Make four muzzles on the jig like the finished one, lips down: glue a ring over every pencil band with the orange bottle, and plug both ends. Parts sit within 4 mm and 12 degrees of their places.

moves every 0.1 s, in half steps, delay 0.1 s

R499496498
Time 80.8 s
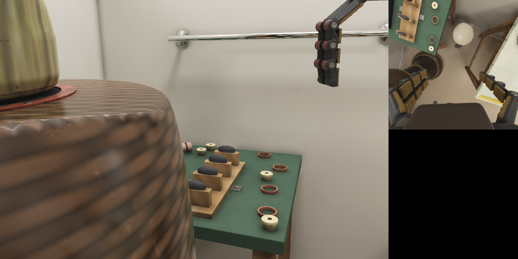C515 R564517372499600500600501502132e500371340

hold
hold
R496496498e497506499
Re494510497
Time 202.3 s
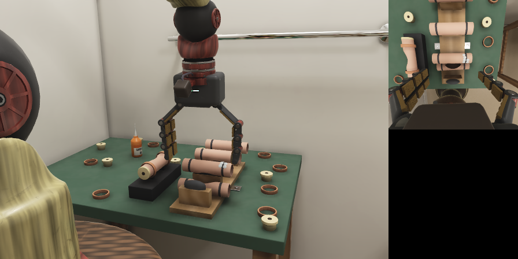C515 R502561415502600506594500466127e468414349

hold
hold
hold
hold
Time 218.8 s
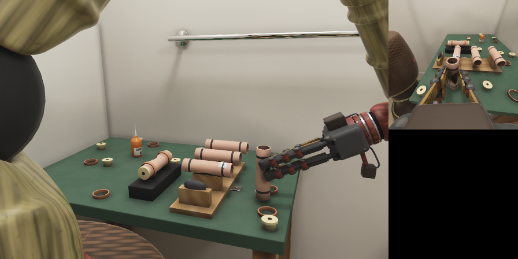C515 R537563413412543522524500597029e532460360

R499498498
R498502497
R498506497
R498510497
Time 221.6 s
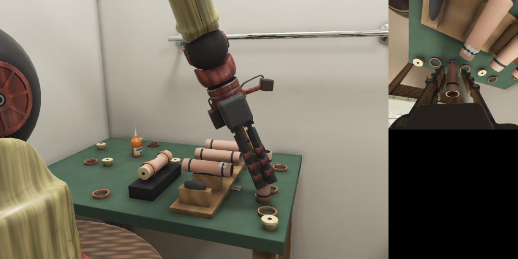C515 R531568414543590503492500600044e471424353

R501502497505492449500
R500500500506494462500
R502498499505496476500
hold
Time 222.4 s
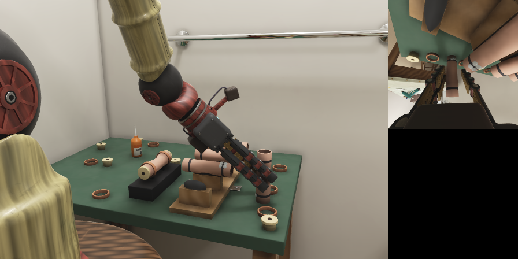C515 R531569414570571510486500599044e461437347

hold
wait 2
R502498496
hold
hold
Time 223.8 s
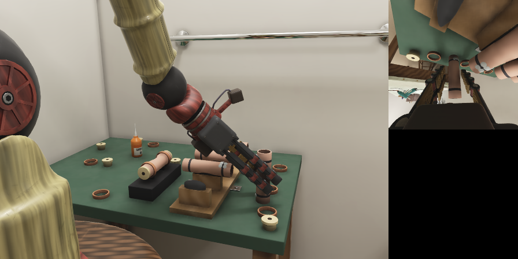C515 R533570413570571513481500598044e461438344

hold
hold
hold
hold
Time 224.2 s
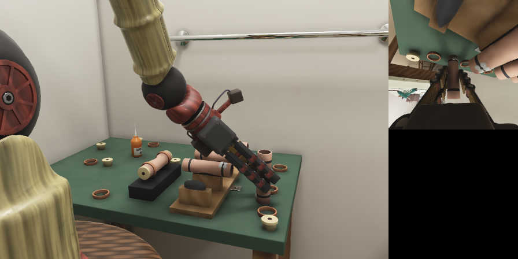C515 R533570413570571513481500598029e461438344

Re499504494
hold
hold
R499496498500500500490
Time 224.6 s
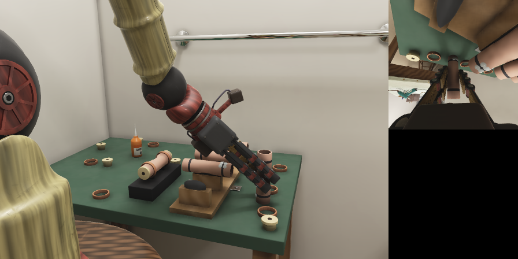C515 R533570413570571513481500598029e461438344

hold
hold
hold
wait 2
R501490497
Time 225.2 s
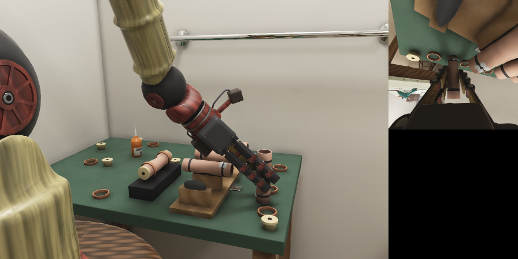C515 R533570413570571513481500598028e461438344

R501480497499500503500
R499462498499504510500
R497448499498508520500
R497436499495512531500
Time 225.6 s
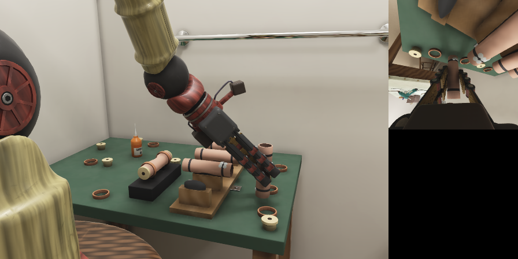C515 R533565412567574512482500598028e461435343

R497432499492516542500
R492438498494518550500
R485450497496518553500
R471462494497520555500
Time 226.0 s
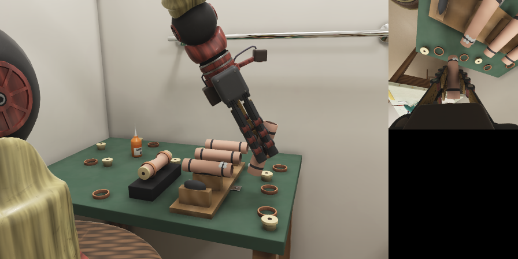C515 R532554413547588504492500600028e465419344

R456474491500522560500
R440486489503524568500
R432496487507524572500
R427504487510524573500
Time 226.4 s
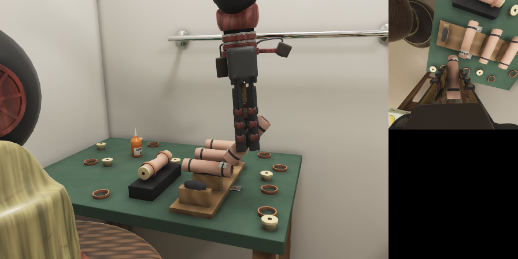C515 R522548411502600500509500600028e471413345

R428512484513526574500
R428520484516526572500
R432530482519524568500
R440534484518520559500
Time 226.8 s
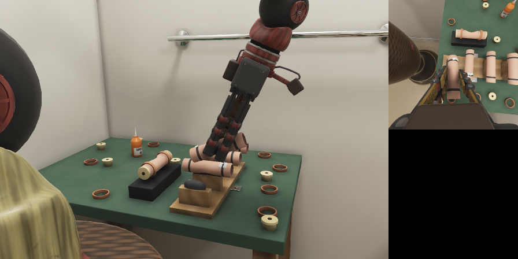C515 R508552408455589513527500596028e482416347

R453536488516516544500
R468534493512512528500
R483526494505506513500
R493514495
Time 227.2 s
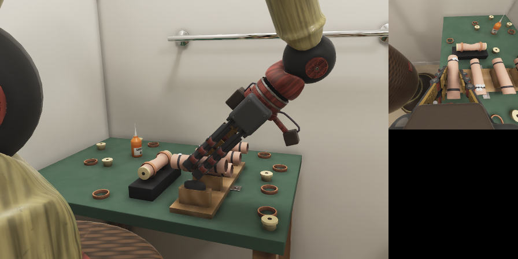C515 R500559406435571526537499593028e494425350

hold
hold
hold
hold
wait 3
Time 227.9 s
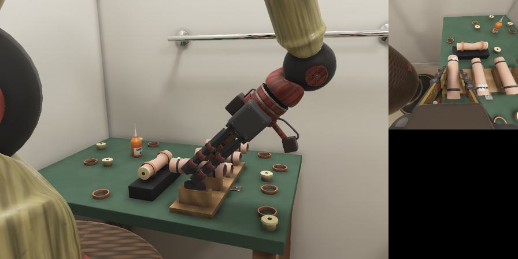C515 R500560406435571526537500593028e496426351

R497496499
R496496500
hold
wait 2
R495504499
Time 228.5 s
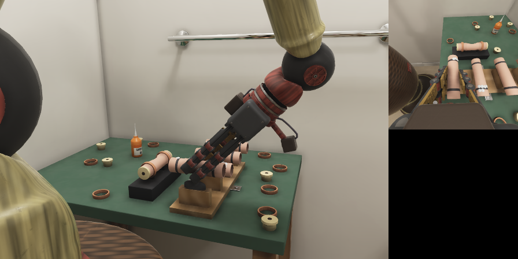C515 R499560406435571526537500593028e496426351

R490510499500498500500
R490518499
R493522500
R496524500
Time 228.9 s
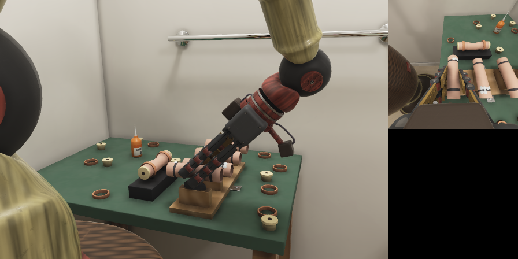C515 R498563407434571525536500593028e497428352

R497524499
R496522500
R493522500
R489524502
